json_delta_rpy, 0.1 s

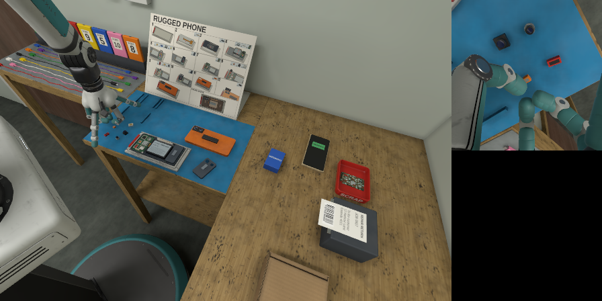R 378 315 31, 0 0 -100, -34 94 0, 12, tips 0 -14 132, 113 -37 129, 8 11 133, -8 11 133, -109 -35 132. Base. Camera 235 -355 604, 47 40 -79, 69 -72 4

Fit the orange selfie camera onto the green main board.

{"arm": {"position": {"x": 0.2, "y": 0.6, "z": -1.6}, "rotation": {"roll": 0.2, "pitch": 0.2, "yaw": 0.3}}}
